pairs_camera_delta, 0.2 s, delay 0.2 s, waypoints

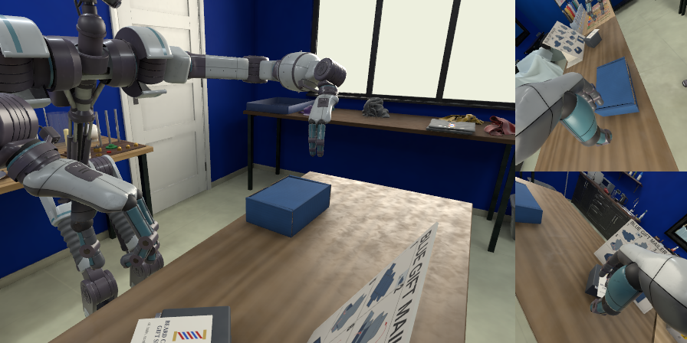R -213 131 510, 9 94 32, 99 -7 -9, 49, tips 21 18 155, 28 101 157, 6 75 145. L 199 -84 1097, 2 91 41, 26 -40 88, 62, tips 21 -17 153, 30 -99 155, 6 -99 154. Base. Camera 461, 1 -94 -33

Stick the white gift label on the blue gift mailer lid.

R: position x=+0 y=+0 z=+0 rotation rx=+0.4 ry=-0.5 rz=+0.1 grip=+35 thumb thumb_x=+0 thumb_y=-32 thumb_z=-3 index index_x=-6 index_y=+29 index_z=-4 middle middle_x=+2 middle_y=-21 middle_z=-51 | L: position x=+0 y=+0 z=-1 rotation rx=+0.2 ry=+0.7 rz=+0.3 grip=-1 thumb thumb_x=+0 thumb_y=+0 thumb_z=+0 index index_x=+0 index_y=+0 index_z=+0 middle middle_x=+0 middle_y=+0 middle_z=+0 | base forward=+0 left=+0 turn_left=+0.0
